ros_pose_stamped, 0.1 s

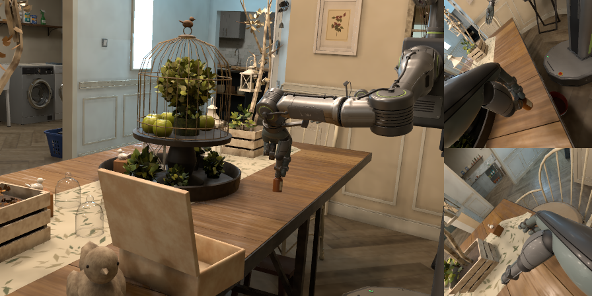R 618 -577 195, 58 69 -43, 65 -72 -26, 114, tips 18 -13 147, 25 124 148, 5 125 149, -15 125 145, -33 123 122. L 406 534 134, 0 0 -100, -14 99 0, 4, tips 13 -45 147, 27 -60 147, 8 -75 150, -12 -52 66, -26 -50 60. Camera -90 1992 499, 43 -88 -19, -89 -44 6
right_pose: {position: {x: 0.6178, y: -0.5775, z: 0.1954}, orientation: {x: -0.812, y: -0.239, z: -0.446, w: 0.291}}
right_gripper: {position: 0.1142}
right_thumb: {thumb_x: 0.0178, thumb_y: -0.0126, thumb_z: 0.1470}
right_index: {index_x: 0.0251, index_y: 0.1241, index_z: 0.1484}
right_middle: {middle_x: 0.0047, middle_y: 0.1246, middle_z: 0.1491}
right_ring: {ring_x: -0.0149, ring_y: 0.1251, ring_z: 0.1447}
right_little: {little_x: -0.0334, little_y: 0.1230, little_z: 0.1224}
left_pose: {position: {x: 0.4061, y: 0.5344, z: 0.1339}, orientation: {x: -0.071, y: 0.997, z: 0.002, w: 0.001}}
left_gripper: {position: 0.0043}
left_thumb: {thumb_x: 0.0130, thumb_y: -0.0451, thumb_z: 0.1466}
left_index: {index_x: 0.0272, index_y: -0.0598, index_z: 0.1472}
left_middle: {middle_x: 0.0082, middle_y: -0.0746, middle_z: 0.1505}
left_ring: {ring_x: -0.0118, ring_y: -0.0517, ring_z: 0.0663}
left_little: {little_x: -0.0260, little_y: -0.0497, little_z: 0.0603}

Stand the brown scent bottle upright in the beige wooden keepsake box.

right_pose: {position: {x: 0.6179, y: -0.5775, z: 0.1951}, orientation: {x: -0.812, y: -0.239, z: -0.446, w: 0.291}}
left_pose: {position: {x: 0.4280, y: 0.5987, z: 0.1672}, orientation: {x: -0.231, y: 0.973, z: 0.002, w: 0.000}}
left_gripper: {position: 0.0000}
left_thumb: {thumb_x: 0.0160, thumb_y: -0.0601, thumb_z: 0.1416}
left_index: {index_x: 0.0252, index_y: -0.0538, index_z: 0.1442}
left_middle: {middle_x: 0.0070, middle_y: -0.0570, middle_z: 0.1427}
left_ring: {ring_x: -0.0120, ring_y: -0.0521, ring_z: 0.0659}
left_little: {little_x: -0.0251, little_y: -0.0489, little_z: 0.0613}
